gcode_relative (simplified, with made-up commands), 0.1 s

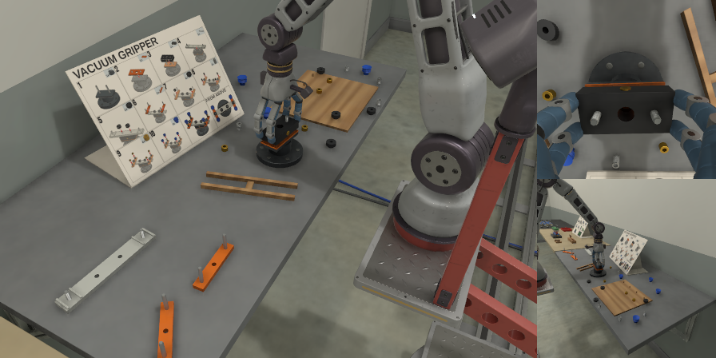R 711 -72 90, 0 0 -100, 14 99 0, 94, tips 18 -56 147, 18 54 147, -18 54 147, -18 -56 147. Base. Camera 270 809 750, 36 -67 -65, -88 -47 0

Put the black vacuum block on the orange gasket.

G91 G1 X0.1 Y0.0 Z-2.0 A0.0 B0.0 C0.0 S78.9
